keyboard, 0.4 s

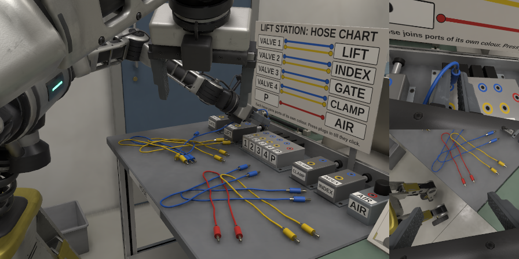R 12 112 472, 4 85 52, 99 5 -16, 100. L 218 337 1044, 83 49 25, 29 0 -96, 12. Base. Camera 431, 0 33 94, 100 0 0

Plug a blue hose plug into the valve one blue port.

L> f1 w1 x12
